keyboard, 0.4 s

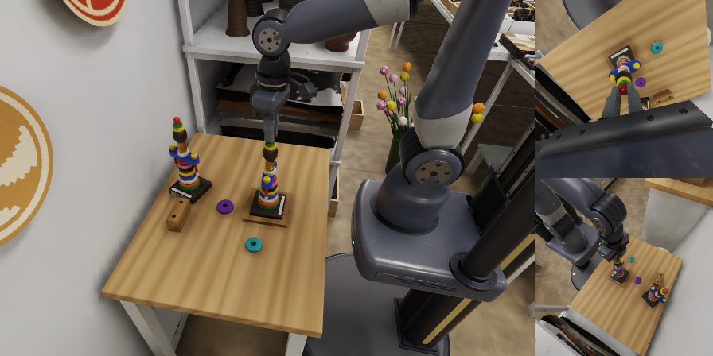R 18 419 599, 0 100 -1, -35 0 -94, 15. Base. Camera 677, 2 68 73, 100 -2 0

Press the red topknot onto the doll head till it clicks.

> f9 s1 x7
